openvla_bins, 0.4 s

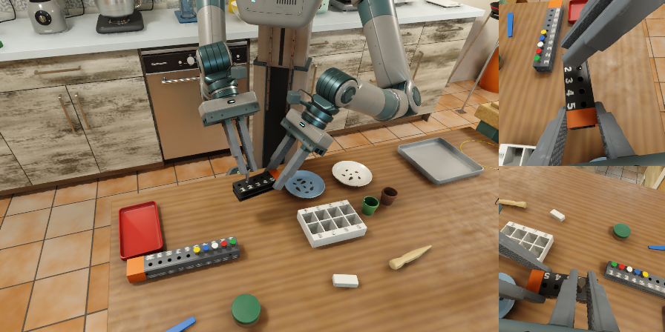R -4 5 700, 29 96 1, -89 28 -36, 13. L 60 31 760, -52 79 32, -45 -57 68, 40. Camera 608, 1 -77 -64

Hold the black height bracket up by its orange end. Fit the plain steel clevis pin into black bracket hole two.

128 130 130 128 128 128 24 128 128 128 128 128 128 58
